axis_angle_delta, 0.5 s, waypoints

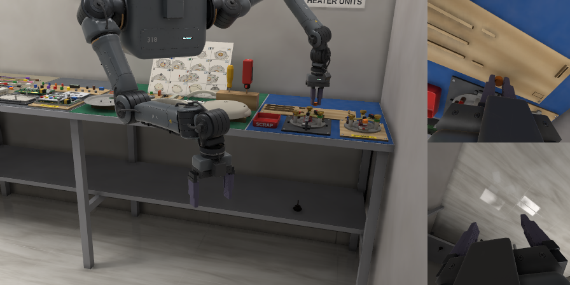R 586 -119 -3, 0 0 -100, 0 -100 0, 94. L 109 688 62, 0 0 -100, 50 86 0, 19. Base. Camera 1499 -656 531, -81 48 -34, 50 86 2

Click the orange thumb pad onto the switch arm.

right position: 0.0 0.0 0.0
left position: 7.5 -8.8 2.9; rotation: -0.57 0.30 -0.76 0.6; gripper: 1.0
base: 0.0 0.0 0.0
